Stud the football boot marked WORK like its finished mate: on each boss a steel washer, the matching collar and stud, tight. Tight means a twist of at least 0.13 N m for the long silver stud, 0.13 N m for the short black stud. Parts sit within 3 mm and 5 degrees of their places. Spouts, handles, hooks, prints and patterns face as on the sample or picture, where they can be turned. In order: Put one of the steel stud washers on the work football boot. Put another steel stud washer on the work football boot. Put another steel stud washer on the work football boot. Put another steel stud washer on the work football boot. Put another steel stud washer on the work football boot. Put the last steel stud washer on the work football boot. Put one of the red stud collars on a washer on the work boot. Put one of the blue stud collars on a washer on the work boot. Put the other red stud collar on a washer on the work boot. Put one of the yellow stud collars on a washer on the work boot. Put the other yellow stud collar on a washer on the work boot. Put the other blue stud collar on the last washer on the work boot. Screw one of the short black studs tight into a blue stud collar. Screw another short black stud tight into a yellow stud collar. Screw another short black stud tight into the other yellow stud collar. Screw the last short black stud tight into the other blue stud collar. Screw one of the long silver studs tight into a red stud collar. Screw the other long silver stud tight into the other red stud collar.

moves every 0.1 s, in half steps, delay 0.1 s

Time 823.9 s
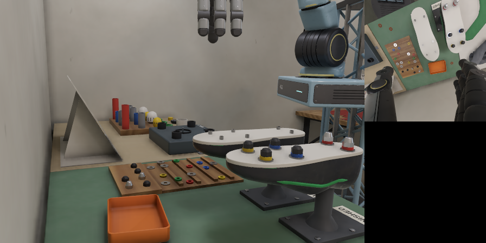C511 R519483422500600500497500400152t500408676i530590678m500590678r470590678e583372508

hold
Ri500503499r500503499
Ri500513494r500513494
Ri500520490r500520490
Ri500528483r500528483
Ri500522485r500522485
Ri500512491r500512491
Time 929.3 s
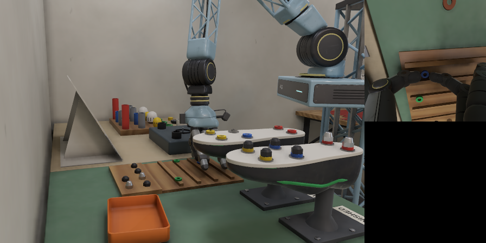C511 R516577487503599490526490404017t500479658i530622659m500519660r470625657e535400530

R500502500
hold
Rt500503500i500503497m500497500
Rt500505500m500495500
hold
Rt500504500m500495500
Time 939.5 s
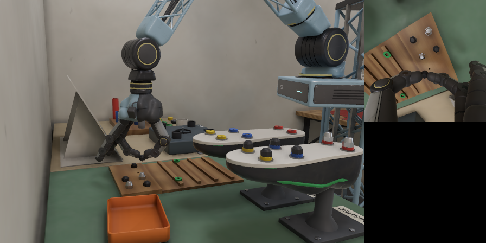C511 R477561456500600500402500517009t500482658i530609669m500514660r470607670e543402495

R574436444502500501500i500495503r500498501
R577440443i500495503r500501499
R580444442500502500500r500499500
R580446442500502500500
R580448442
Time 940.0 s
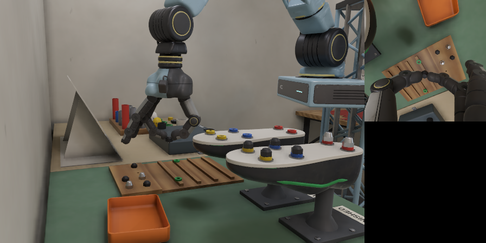C511 R497545441498600500402498518009t500482658i530602673m500514660r470604672e561390490

R582448439r500497501
R582450439502502501500
R582452439
R581454440
R574462444500500500500
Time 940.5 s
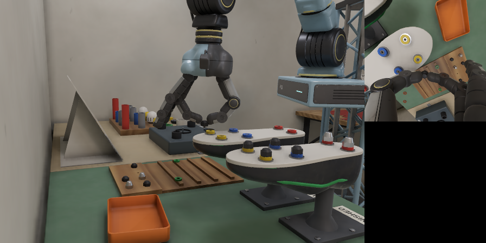C511 R518532425497600501402497519009t500482658i530601674m500514660r470600673e578382486

R567472451
R556490459
R544506468
R528514479
R516512488
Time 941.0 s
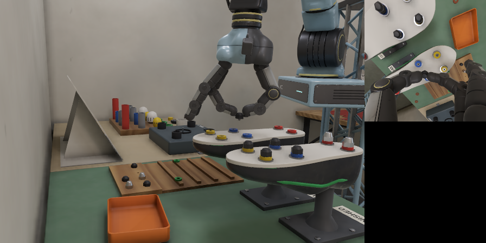C511 R533528413497600501402497520009t500482658i530601674m500514660r470600673e584381483

R507506495
hold
R500498500500502500500
R499498502
hold
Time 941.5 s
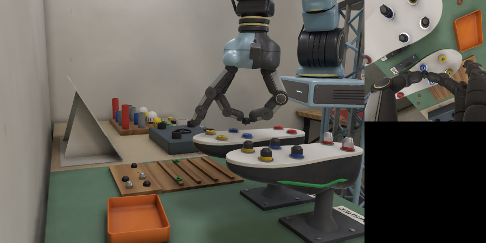C511 R535530412497600501402497520009t500482658i530601674m500514660r470600673e584382482

hold
hold
R504510498
R506520494
R506524494
R505520496
